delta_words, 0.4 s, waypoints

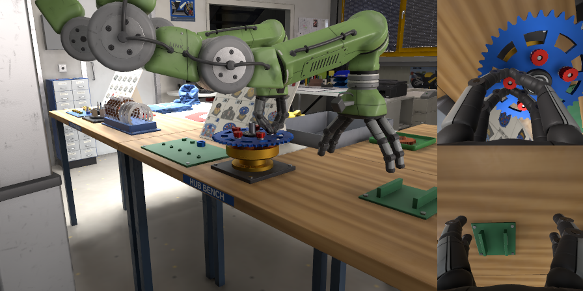R 293 222 731, 0 100 0, -60 0 80, 126, tips 19 -81 143, 18 80 143, -18 81 143, -18 -81 143. L 145 208 1009, 0 100 0, -99 0 -17, 0, tips 19 4 146, 18 -6 146, -18 -5 146, -18 5 146. Base. Camera 1183, -1 25 97, 100 3 0

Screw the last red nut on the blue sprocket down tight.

R left 1 away 1 tipaway 0t500499500i500501500m500500500r500500500 L up 1 tipnear 1 cw 56t500483491i500525486m500525485r500476486 B500501500
